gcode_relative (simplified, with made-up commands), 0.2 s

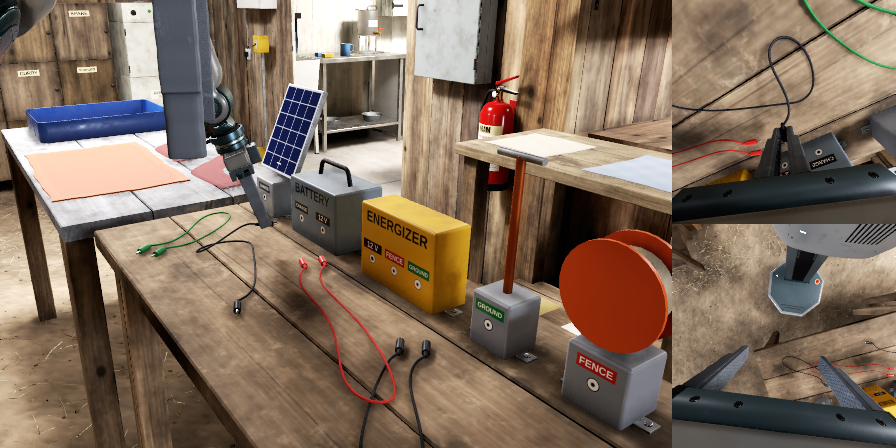R 357 -67 417, 0 0 -100, 0 100 0, 128. L 421 656 72, 33 2 -94, -6 100 0, 11. Base. Camera 398 -544 505, 14 93 -35, 99 -15 0

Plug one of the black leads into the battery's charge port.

T1 G91 G1 X-0.4 Y0.3 Z0.1
T2 G91 G1 X19.5 Y28.7 Z-8.5 A-0.1 B-0.2 C11.2 S0.0
